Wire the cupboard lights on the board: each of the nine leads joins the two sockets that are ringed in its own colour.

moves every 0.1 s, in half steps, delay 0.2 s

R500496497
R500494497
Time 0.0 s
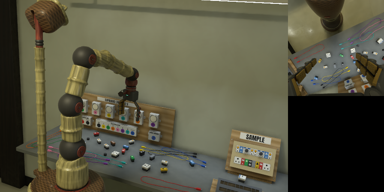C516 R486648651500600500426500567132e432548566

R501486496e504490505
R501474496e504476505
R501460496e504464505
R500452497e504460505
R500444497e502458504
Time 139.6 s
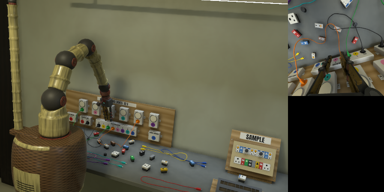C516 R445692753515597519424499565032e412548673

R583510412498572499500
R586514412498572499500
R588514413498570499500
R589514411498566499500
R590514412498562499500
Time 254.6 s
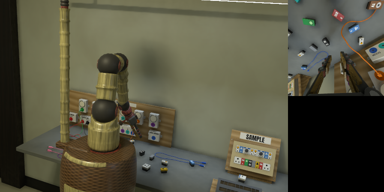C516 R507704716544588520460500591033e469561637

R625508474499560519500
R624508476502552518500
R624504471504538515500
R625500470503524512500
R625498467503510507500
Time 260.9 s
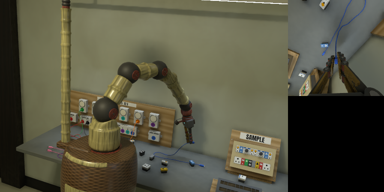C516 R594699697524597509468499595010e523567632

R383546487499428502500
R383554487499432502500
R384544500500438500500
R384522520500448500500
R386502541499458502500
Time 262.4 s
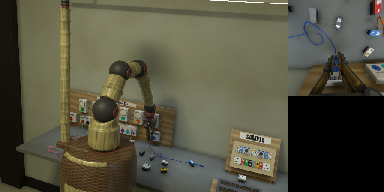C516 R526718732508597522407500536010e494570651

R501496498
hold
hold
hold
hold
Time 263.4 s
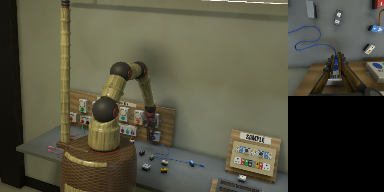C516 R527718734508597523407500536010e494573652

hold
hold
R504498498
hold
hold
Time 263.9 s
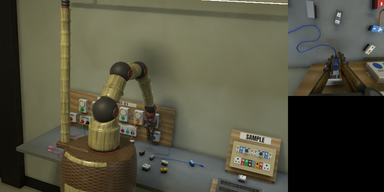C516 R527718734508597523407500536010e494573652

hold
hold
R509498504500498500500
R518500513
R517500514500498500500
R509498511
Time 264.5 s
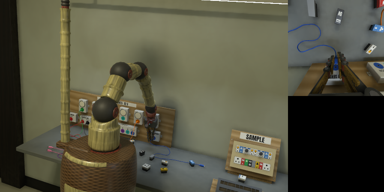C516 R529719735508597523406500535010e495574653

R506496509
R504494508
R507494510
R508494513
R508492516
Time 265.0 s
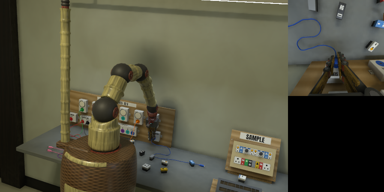C516 R530719738508597522406500534010e496577654

R509492519
R511492523
R512492524
R511492523
hold
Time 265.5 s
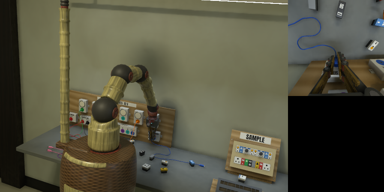C516 R531719740507598521406500534010e497579656

R506492509
R503494500
R500496493
R498496489
hold
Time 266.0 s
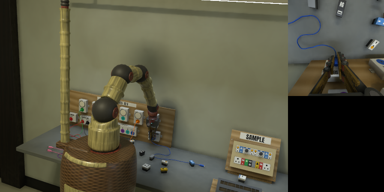C516 R531719740508597522406500534010e497579656

hold
hold
hold
hold
hold
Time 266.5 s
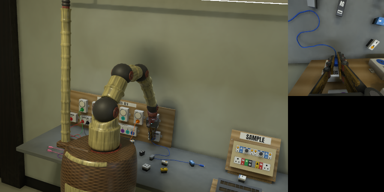C516 R531719740508597523406500534010e496577655

hold
R501496496500500500500
hold
hold
hold
R501496498
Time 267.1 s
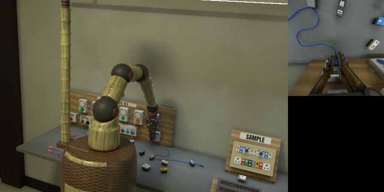C516 R531719740508597523406500534010e496577655

hold
hold
hold
R501498498500500500522
hold
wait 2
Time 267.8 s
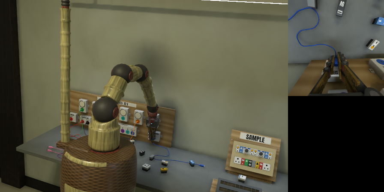C516 R531719740508597523406500534010e496578655

hold
hold
hold
R499494494
hold
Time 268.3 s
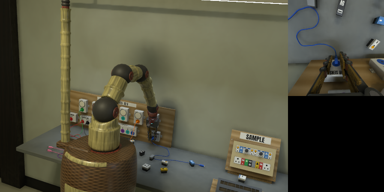C516 R531720740508597523406500534032e497578655

hold
hold
R497466488
R493432475
R491400469500504500500
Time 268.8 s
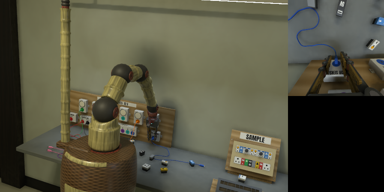C516 R531719740508597523406500534032e496578655

R491394461500508500500
R505402459500516500500
R527422453499526502500
R558450443499538502500
R583474436497550500500
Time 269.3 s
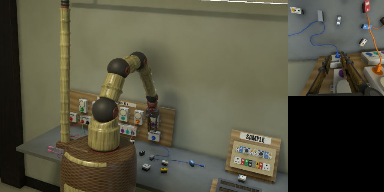C516 R530696731511597523409500542032e493558645

R594504432497558500500
R596522436500562500500
R594534437500566500500
R597530441498568499500
R599528441498570499500
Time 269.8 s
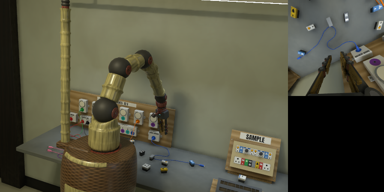C516 R552695715518597515439499579032e500554639

R602524441500570497500
R604520442500568497500
R604518442500564497500
R607518441500558497500
R607520441500552497500
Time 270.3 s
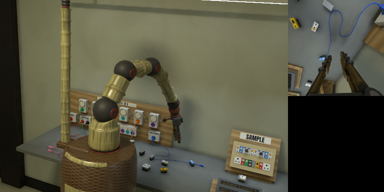C516 R579702701524597501497500600032e513564637

R605524440501542498500
R599530441501532498500
R586536446500518497500
R569542456
R544546470
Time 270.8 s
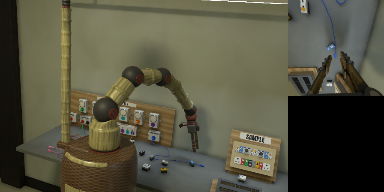C516 R606710686522597492535500594032e529577634

R523544482
R509526491
hold
R497494500
hold
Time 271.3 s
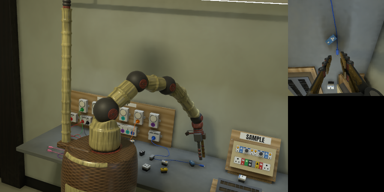C516 R616720680523597491536500593032e536588632

hold
R498496499
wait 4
R496494499
R493494500
hold
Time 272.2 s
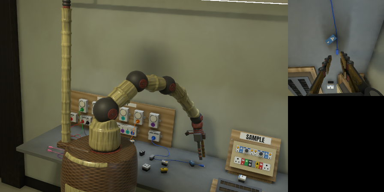C516 R615720680523597491536500593032e536588632

hold
hold
R498516503500502500490
R497538508
R495558506499502502500
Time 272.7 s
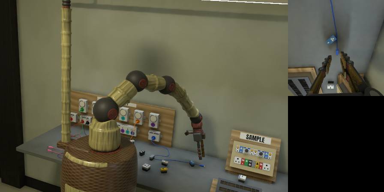C516 R615720680523597491536500593032e536587632

R496558505502502501500
R496548499
R497530498
R497510498
R497502498
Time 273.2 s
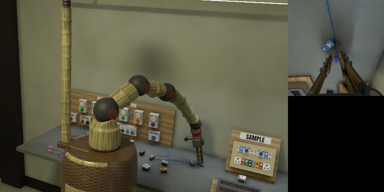C516 R615733682521597491538501593023e538600634

hold
R497502498499502502477
hold
R495502496498500499500
hold
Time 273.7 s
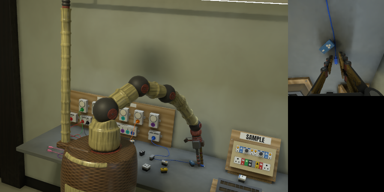C516 R615735682522597492538500593022e538601634

hold
hold
hold
hold
hold
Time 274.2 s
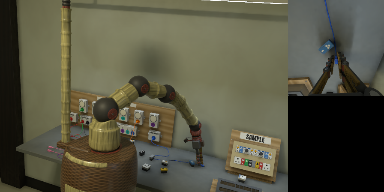C516 R615735682522597491538499592011e538601634

hold
hold
hold
hold
hold
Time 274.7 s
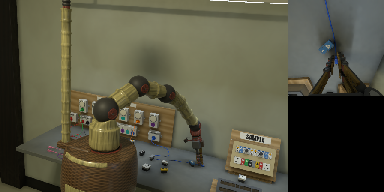C516 R615735682522597491538500593010e538601634

R502484518
R504466540
R500436552
R484420545
R467404553503494500500
R452400559502486501500
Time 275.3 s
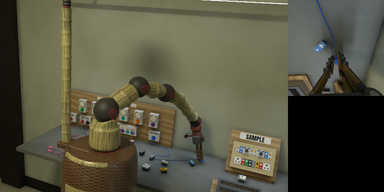C516 R615727690522597491538500593010e537600637

R444400563500472500500
R443400562499460502500
R441398554499448502500
R443392545499438502500
R445386529500430500500
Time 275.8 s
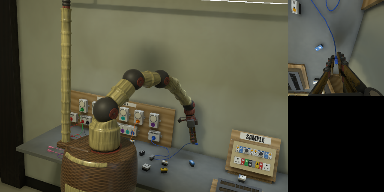C516 R603702706524597497515499599010e527581641

R446382517500422500500
R433390511499416502500
R422402513499412502500
R408422518499408502500
R400436522499406502500
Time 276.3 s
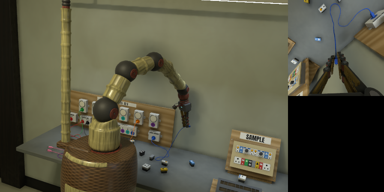C516 R587674713521597513449500586010e516555634

R395448526499408502500
R394456527500410503500
R390462522500412503500
R386466514500418503500
R384468500499426502500
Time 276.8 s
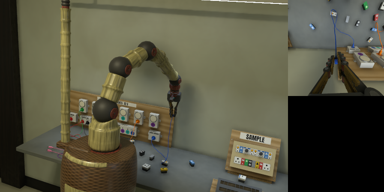C516 R561660719505597524402500521010e504541628

R381474483499432502500
R383480465500444503500
R388486446500454503500
R393490430499468502500
R396496422499482502500
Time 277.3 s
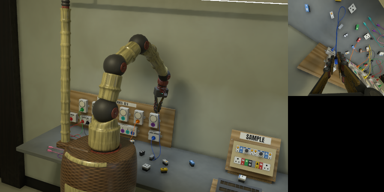C516 R531653716491597523407500463010e493532623

R393508426499492502500
R391518439
R389536472
R393550509
R404560547
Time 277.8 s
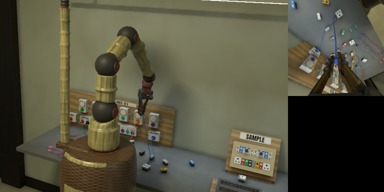C516 R502655699489597522413501452010e479523610

R421564571
R435566586
R445564593
R453562596
R457564597
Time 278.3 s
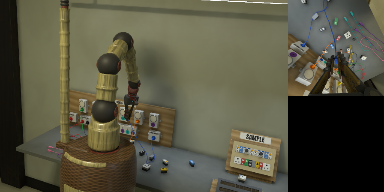C516 R480672715488597520413499451010e473531624

R463568599504512501500
R470572597504528501500
R485574585503550500500
R503574571503572500500
R531570549503584500500
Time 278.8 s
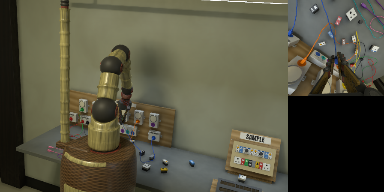C516 R469691741491597521407499463010e468550647

R553568526503584500500
R562566510503570500500
R559564503503550500500
R549554501503526500500
R538542498501510498500
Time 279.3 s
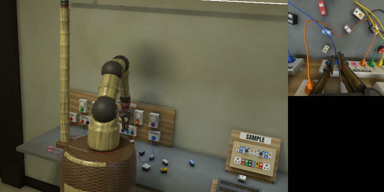C516 R478710750506597522404499528010e467567659

R522522496
hold
hold
hold
hold
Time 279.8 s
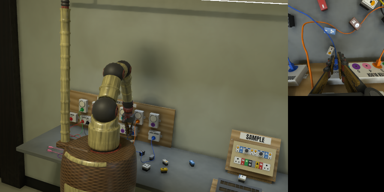C516 R485718751508597522406500535010e470575662

hold
hold
hold
hold
hold
R502496497
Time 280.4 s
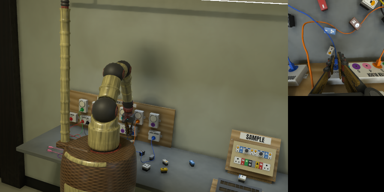C516 R485718751508597522406500535010e471575662

R505496496
hold
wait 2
R508500503
R515504511
R513504512
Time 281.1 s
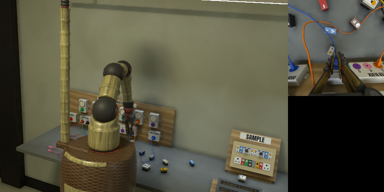C516 R485718751508597522406500535010e471575662

R510498510
R504496508
R504496508
R506494512503500500500
R508494516
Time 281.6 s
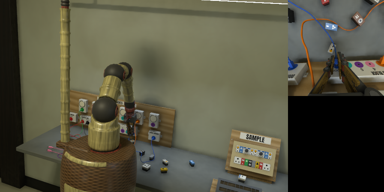C516 R488719754508597522406500535010e472578663

R511496515
R511494515
R510494517
R510492517
R512492518
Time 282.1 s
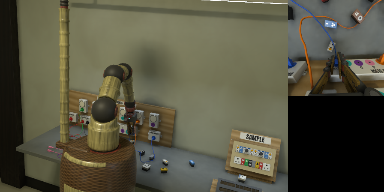C516 R488719756508597522406499535010e473580665

R511492515
R509494509
R504496501
R502496494
R500496490
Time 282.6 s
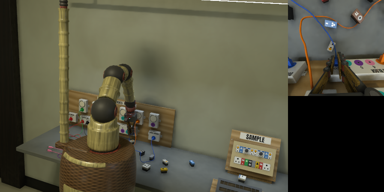C516 R488719756507597521406499535010e473580665

R501496488
hold
hold
R499494494500500500500
hold
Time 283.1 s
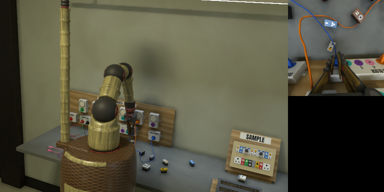C516 R488719756508597523406499535010e473578664

hold
hold
R499494494500500500522
hold
hold
hold
